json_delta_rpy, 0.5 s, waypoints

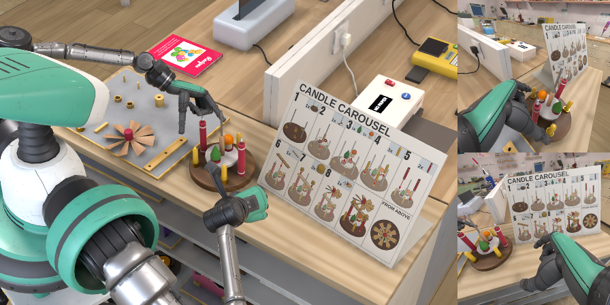R 423 -106 124, 18 65 -74, 97 -26 1, 51, tips 15 1 124, 15 92 126, 6 44 74, -10 40 66, -21 39 60. L 526 169 122, -18 -62 -76, -96 29 -2, 71, tips 15 12 123, 15 -106 124, 7 -44 74, -10 -40 66, -22 -39 59. Base. Camera -289 -935 1277, 47 57 -68, 77 -64 -1

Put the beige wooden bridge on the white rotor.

{"right": {"grip": 0.53, "thumb": {"thumb_x": 0.0, "thumb_y": 0.1, "thumb_z": -0.5}, "index": {"index_x": 0.0, "index_y": 0.2, "index_z": 0.0}, "middle": {"middle_x": 0.0, "middle_y": 0.3, "middle_z": 0.4}, "ring": {"ring_x": -0.1, "ring_y": -0.7, "ring_z": -0.4}, "little": {"little_x": 0.6, "little_y": 0.0, "little_z": 0.5}}, "left": {"position": {"x": 7.9, "y": 37.5, "z": 10.1}, "rotation": {"roll": 3.6, "pitch": -1.5, "yaw": -7.3}, "grip": 0.49, "thumb": {"thumb_x": 0.1, "thumb_y": -14.9, "thumb_z": 1.5}, "index": {"index_x": 0.1, "index_y": 19.8, "index_z": -5.0}, "middle": {"middle_x": 0.0, "middle_y": 0.0, "middle_z": 0.2}, "ring": {"ring_x": 0.0, "ring_y": 0.0, "ring_z": 0.3}, "little": {"little_x": 0.1, "little_y": 0.1, "little_z": 0.8}}, "base": {"forward": -0.2, "left": -0.1, "turn_left": 0.0}}
